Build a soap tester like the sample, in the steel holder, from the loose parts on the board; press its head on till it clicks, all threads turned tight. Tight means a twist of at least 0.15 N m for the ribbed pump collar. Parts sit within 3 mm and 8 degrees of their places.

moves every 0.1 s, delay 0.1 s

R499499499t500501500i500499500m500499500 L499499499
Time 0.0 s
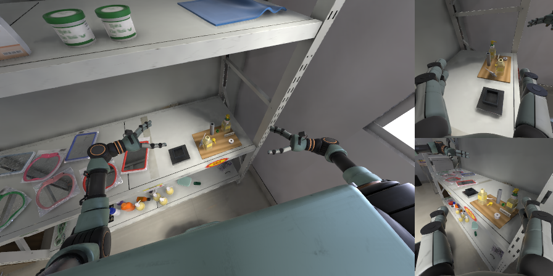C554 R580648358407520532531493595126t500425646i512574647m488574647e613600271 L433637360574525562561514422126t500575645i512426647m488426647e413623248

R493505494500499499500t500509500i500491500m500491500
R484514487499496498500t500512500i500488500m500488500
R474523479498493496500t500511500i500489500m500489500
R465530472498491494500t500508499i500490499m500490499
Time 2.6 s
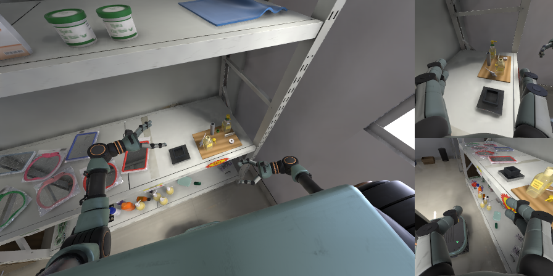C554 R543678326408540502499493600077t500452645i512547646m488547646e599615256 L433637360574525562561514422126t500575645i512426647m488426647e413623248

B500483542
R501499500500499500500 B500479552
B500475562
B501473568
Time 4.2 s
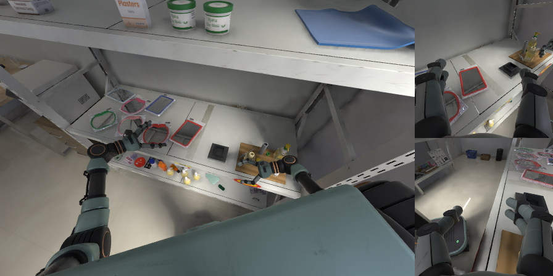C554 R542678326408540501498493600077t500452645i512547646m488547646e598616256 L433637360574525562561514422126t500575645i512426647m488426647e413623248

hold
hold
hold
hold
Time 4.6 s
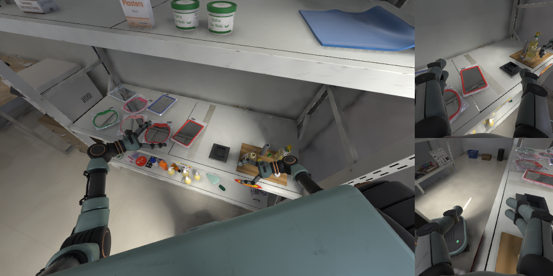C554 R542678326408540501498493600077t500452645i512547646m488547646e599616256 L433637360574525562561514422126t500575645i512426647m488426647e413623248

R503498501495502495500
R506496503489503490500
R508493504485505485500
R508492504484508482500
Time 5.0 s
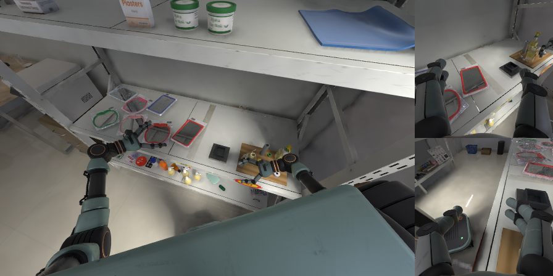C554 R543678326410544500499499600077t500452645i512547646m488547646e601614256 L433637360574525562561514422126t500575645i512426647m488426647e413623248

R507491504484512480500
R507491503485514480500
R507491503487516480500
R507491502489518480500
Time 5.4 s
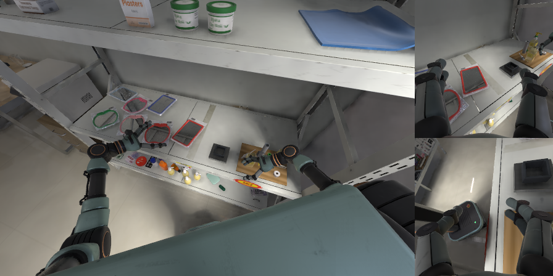C554 R548675329428569498520523595077t500452645i512547646m488547646e607608256 L433637360574525562561514422126t500575645i512426647m488426647e413623248

R506492502492520481500
R506494502495522482500
R506495501498523484500
R506496501501524485500
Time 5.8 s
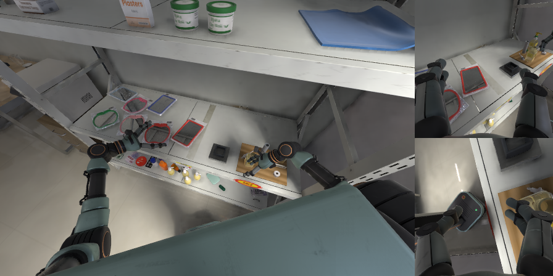C554 R551672330452587506553524581078t500452645i512547646m488547646e611605255 L433637360574525562561514422126t500575645i512426647m488426647e413623248

R506498501504525487500
R506500502506526489500
R506501502508526491500
R506503502511526492500
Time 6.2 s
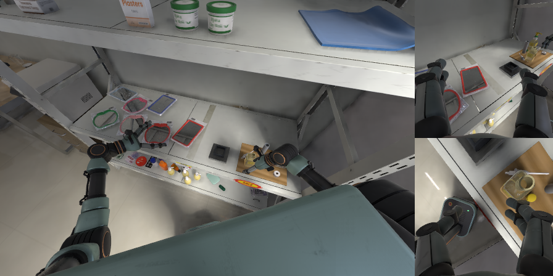C554 R554672332472594522580510560078t500452645i512547646m488547646e608608249 L433637360574525562561514422126t500575645i512426647m488426647e413623248

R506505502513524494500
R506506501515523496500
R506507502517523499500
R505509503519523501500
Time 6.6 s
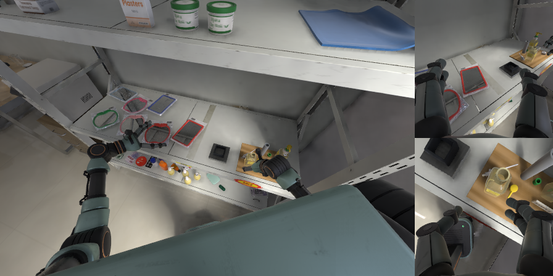C554 R558674334496589546597493522078t500452645i512547646m488547646e595616236 L433637360574525562561514422126t500575645i512426647m488426647e413623248

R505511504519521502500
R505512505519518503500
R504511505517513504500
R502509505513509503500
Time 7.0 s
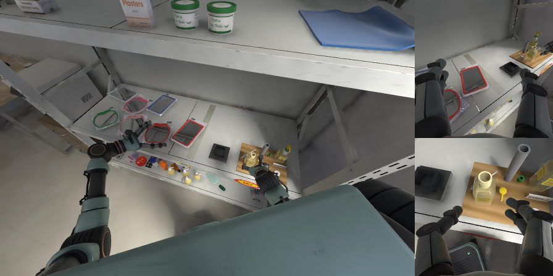C554 R560678336510575565599494491078t500452645i512547646m488547646e579619224 L433637360574525562561514422126t500575645i512426647m488426647e413623248

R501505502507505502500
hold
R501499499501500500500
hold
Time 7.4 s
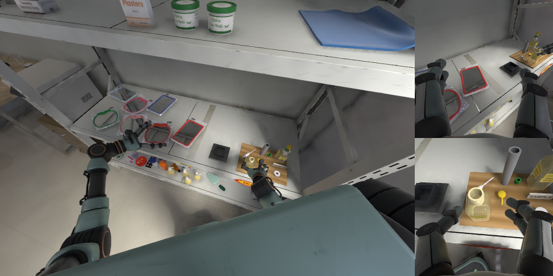C554 R561681338516565575598500479078t500452645i512547646m488547646e574620221 L433637360574525562561514422126t500575645i512426647m488426647e413623248

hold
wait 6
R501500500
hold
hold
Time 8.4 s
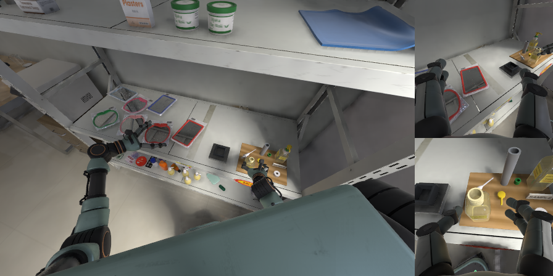C554 R561681338516564575598500479078t500452645i512547646m488547646e574620222 L433637360574525562561514422126t500575645i512426647m488426647e413623248

hold
R494507500t500501500i500499500m500499500
R489516502500499500500
R492516507
R499513511
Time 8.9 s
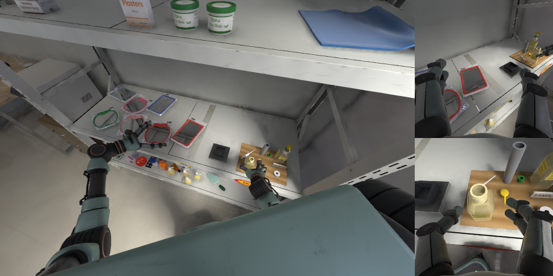C554 R559684339515564575598500480077t500453645i512547646m488547646e570622223 L433637360574525562561514422126t500575645i512426647m488426647e413623248

R502510512
R503507509
R502503503
hold
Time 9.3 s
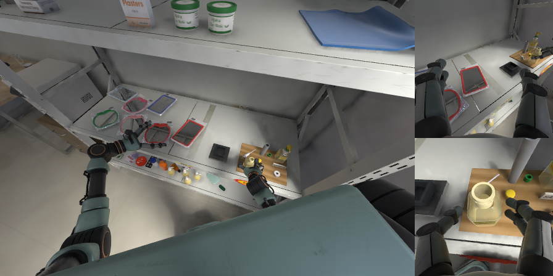C554 R559689344515564575598500480076t500453645i512546646m488546646e570624228 L433637360574525562561514422126t500575645i512426647m488426647e413623248

hold
hold
hold
R501500500t500504500i500495500m500495500
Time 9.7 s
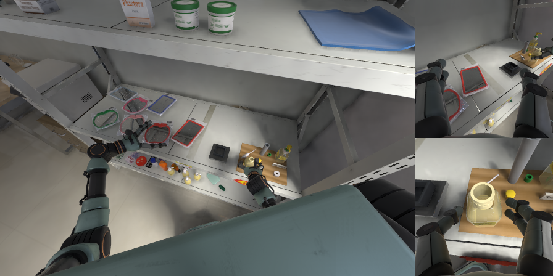C554 R559689344515564575598500480076t500453645i512546646m488546646e570624228 L433637360574525562561514422126t500575645i512426647m488426647e413623248

R501501500
Rt500504500i500495500m500495500
Rt500505500i500495500m500495500
Rt500505500i500495500m500495500
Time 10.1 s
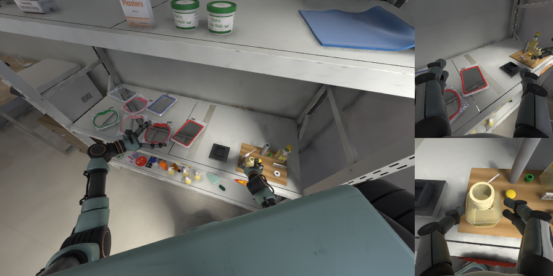C554 R559690344515564575598500480069t500456645i512542646m488542646e570624228 L433637360574525562561514422126t500575645i512426647m488426647e413623248

Rt500505500i500495500m500495500
Rt500505500i500495500m500495500
Rt500505500i500495500m500495500
Rt500505500i500495500m500495500
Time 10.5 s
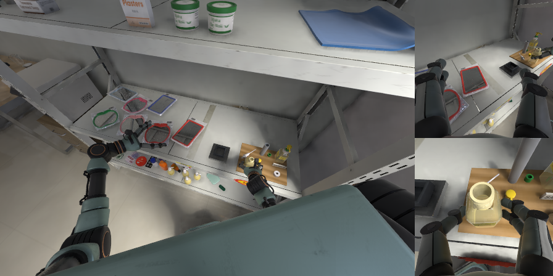C554 R559690344515564575598500480059t500461645i512537646m488537646e570624228 L433637360574525562561514422126t500575645i512426647m488426647e413623248

Rt500505500i500495500m500495500
Rt500500501i500499500m500499500
Rt500506499i500496499m500496499
Rt500512497i500492498m500492498
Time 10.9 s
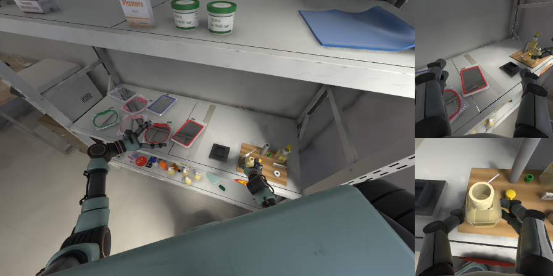C554 R559690344515564575598500480052t500465646i512533647m488533647e570624228 L433637360574525562561514422126t500575645i512426647m488426647e413623248

Rt500517496i500489498m500489498
R500498500i500489498m500489498
R500490500500499500500t500516496i500487498m500487498
R499482500499497500500
R496478503497492500500
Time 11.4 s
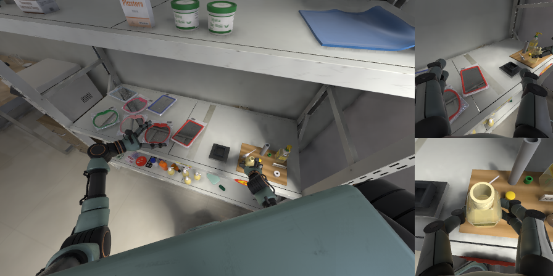C554 R559688344515565575598500481047t500468645i512532646m488532646e570624228 L433637360574525562561514422126t500575645i512426647m488426647e413623248

R490476508496486499500
R483479512494480499500
R478481516493476499500
R475484519494473500500
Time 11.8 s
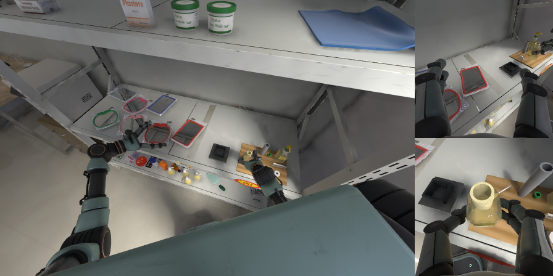C554 R553678349498570571600498505047t500468645i512532646m488532646e578623231 L433637360574525562561514422126t500575645i512426647m488426647e413623248

R473486520496472500500
R474489519497472501500
R474491519498471501500
R473493520499470502500
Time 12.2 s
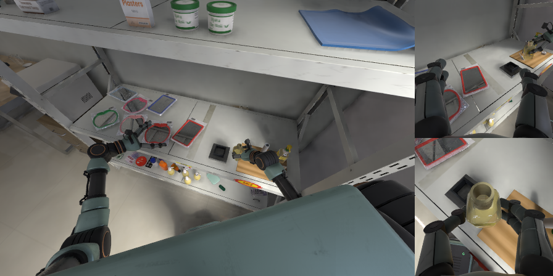C554 R541673357470574560589499546047t500468645i512532646m488532646e584623245 L433637360574525562561514422126t500575645i512426647m488426647e413623248

R473495520500471503500
R472497520502471504500
R471499520503472505500
R473503520504474505500
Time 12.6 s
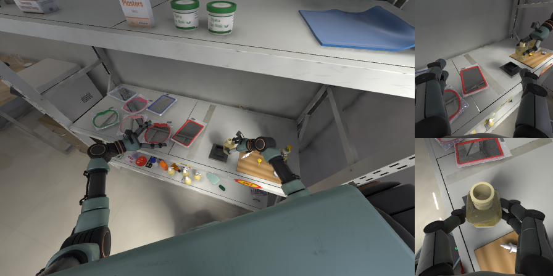C554 R530672365447572544565502576047t500468645i512532646m488532646e581625262 L433637360574525562561514422126t500575645i512426647m488426647e413623248

R477507517505477505500
R484510511504482505500
R492510504503489503500
R497507500
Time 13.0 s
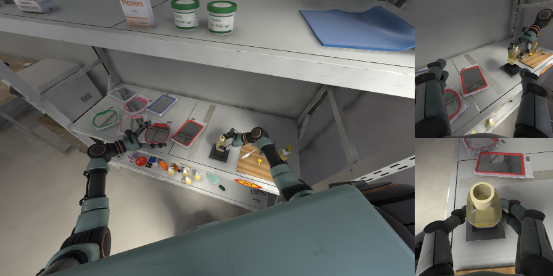C554 R519676372428565526534500594047t500468645i512532646m488532646e573624278 L433637360574525562561514422126t500575645i512426647m488426647e413623247

R500502498500499500500
hold
R500498500500500500500
R500499500
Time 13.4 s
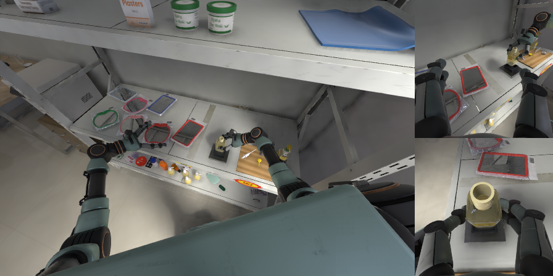C554 R518677372427564524532500595047t500468645i512532646m488532646e571624280 L433637360574525562561514422126t500575645i512426647m488426647e413623248

hold
hold
hold
hold
R499503497499500495500
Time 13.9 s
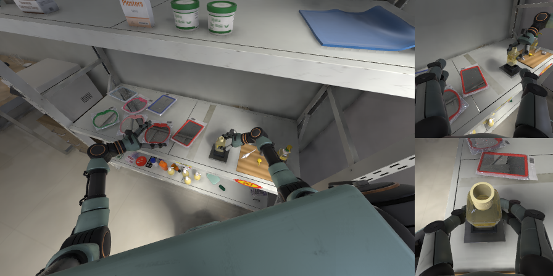C554 R518677372427564524532500595047t500468645i512532646m488532646e571624280 L433637360574525562561514422126t500575645i512426647m488426647e413623248

R498507495498500491500
R497507497498500491500
R497506499499500492500
R498506500
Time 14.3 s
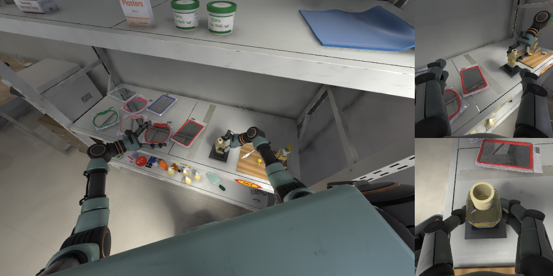C554 R518680372435573523532499595047t500468645i512532646m488532646e568624280 L433637360574525562561514422126t500575645i512426647m488426647e413623248

R499506499
R499504499500500501500
R499503500501500503500
R501505499501500505500
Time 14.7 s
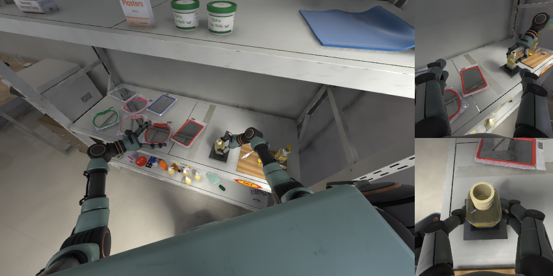C554 R517683372436573523532498595047t500468645i512532646m488532646e566624281 L433637360574525562561514422126t500575645i512426647m488426647e413623248

R504507498502500507500
R505509497503500507500
R505509497502500505500
R503508498501500503500
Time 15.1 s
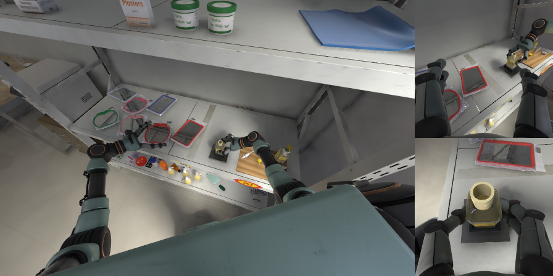C554 R518686371430567525532499595047t500468645i512532646m488532646e568624281 L433637360574525562561514422126t500575645i512426647m488426647e413623248

R502506499501500502500
hold
hold
hold
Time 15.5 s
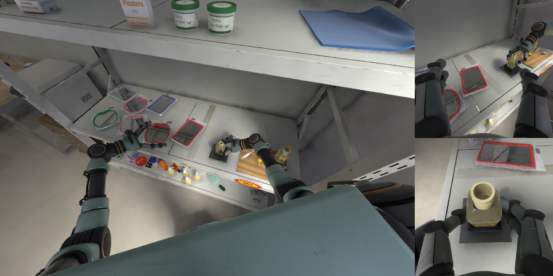C554 R519688372427564525532498595047t500468645i512532646m488532646e568624282 L433637360574525562561514422126t500575645i512426647m488426647e413623248

hold
Rt500507499i500494499m500494499
Rt500501500i500500501m500500501
Rt500499500i500502500m500502500
Rt500498500i500503500m500503500
Rt500497500i500503500m500503500
Rt500493500i500507500m500507500
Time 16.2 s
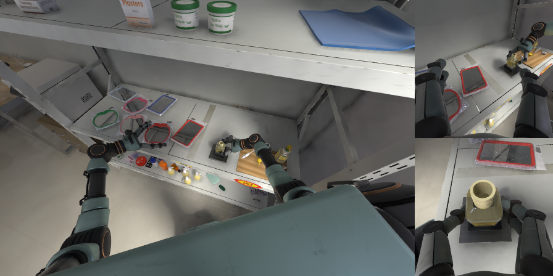C554 R519688371428564525532499595053t500465645i512535647m488535647e568624282 L433637360574525562561514422126t500575645i512426647m488426647e413623248

Rt500493500i500506500
hold
Rt500498500
hold
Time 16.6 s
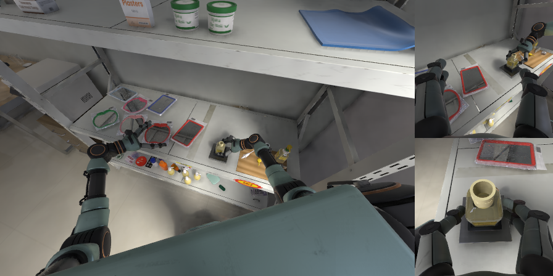C554 R519689371428564525532499595066t500458645i512541647m488541647e568624281 L433637360574525562561514422126t500575645i512426647m488426647e413623248

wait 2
R508491496
R518483493501499499500
R526479490504495493500
R529478489508490487500
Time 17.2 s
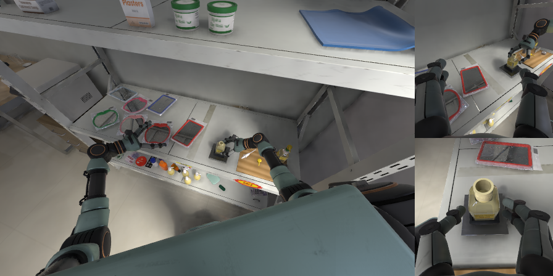C554 R524684369429566525530497595066t500458645i512541647m488541647e572624279 L433637360574525562561514422126t500575645i512426647m488426647e413623247

R528483490512484481500
R525490492513479477500
R521495493512477476500
R520497494511476475500
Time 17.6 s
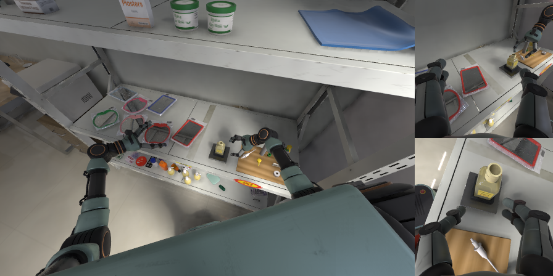C554 R536678366445581521500475597066t500458645i512541647m488541647e581622275 L433637360574525562561514422126t500575645i512426647m488426647e413623248

R520500494508475476500
R519502493507474476500
R518504494505474477500
R518506494503472477500
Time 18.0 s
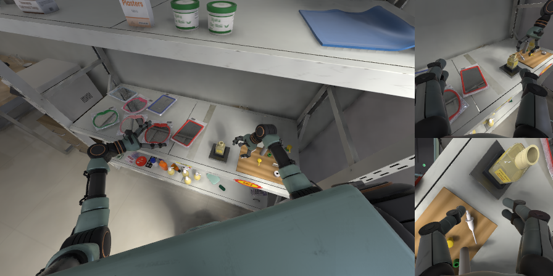C554 R545680363470594516454471584066t500458645i512541647m488541647e579623275 L433637360574525562561514422126t500575645i512426647m488426647e413623248

R517509495500472478500
R514513495498474479500
R509516497498478483500
R505516498498484488500
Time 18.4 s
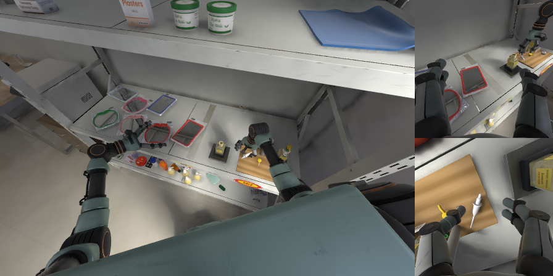C554 R553685361496600509419492558066t500458645i512541647m488541647e572624277 L433637360574525562561514422126t500575645i512426647m488426647e413623248

R502509498499491493500
R501502498
hold
hold
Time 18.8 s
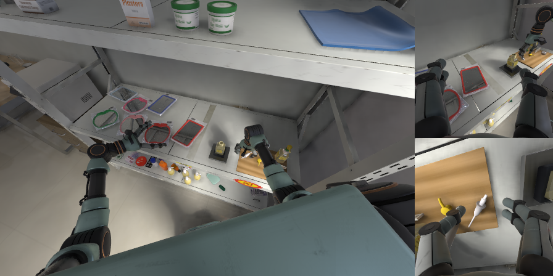C554 R554688360504600507412500548066t500458645i512541647m488541647e567625278 L433637360574525562561514422126t500575645i512426647m488426647e413623248

hold
hold
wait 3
R501504499t500509500i500492500m500492500
R502510499t500512500i500488500m500488500
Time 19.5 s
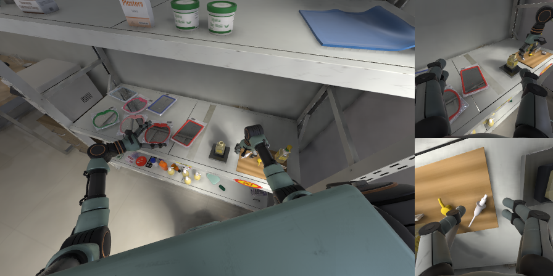C554 R554689360504600507413500549066t500458645i512541647m488541647e567625278 L433637360574525562561514422126t500575645i512426647m488426647e413623248

R501514499501500499500t500512500i500488500m500488500
R501515499t500510500i500488500m500488500
R501514499t500503499i500497499m500497499
R501510499t500502500i500497500m500497500
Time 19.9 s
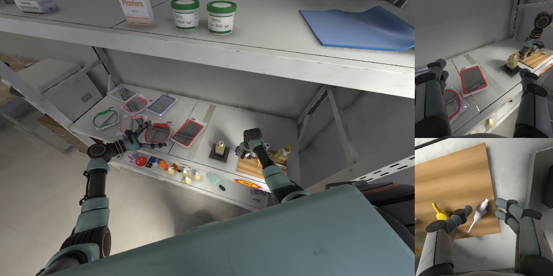C554 R555695360505600508413500549038t500472645i512527647m488527647e566626278 L433637360574525562561514422126t500575645i512426647m488426647e413623248

R500507500t500502500i500498500m500498500
R500506499t500506499i500495499m500495499
R500505500t500501500i500499500m500499500
R501505499t500503499i500497499m500497499
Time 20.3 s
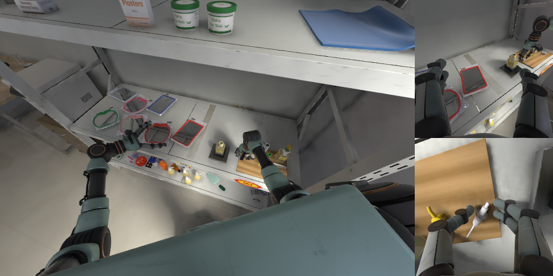C554 R555699360505600508413500549031t500476645i512524646m488524646e565626278 L433637360574525562561514422126t500575645i512426647m488426647e413623248

Rt500499501i500500501m500500501
R500500499
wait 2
Rt500504501i500501500m500496501
Rt500505500m500497501
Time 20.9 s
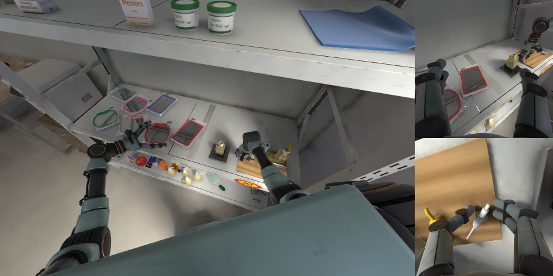C554 R555700361505600508413500549032t500475646i512524647m488524647e565625279 L433637360574525562561514422126t500575645i512426647m488426647e413623248

Rt500506500m500497501
Rt500507499m500496500
Rt500507499m500496500
Rt500507499m500496500
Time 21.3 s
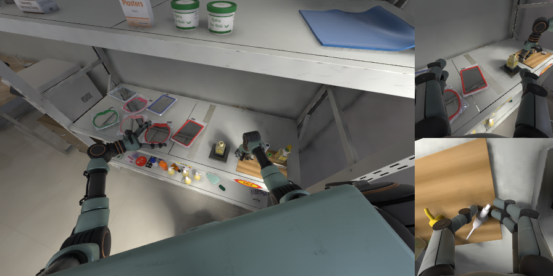C554 R555700361505600508413500549024t500481646i512525647m488521648e564625279 L433637360574525562561514422126t500575645i512426647m488426647e413623248

Rt500507499m500496500
Rt500507498m500495499
Rt500507498m500495499
Rt500507498m500495499
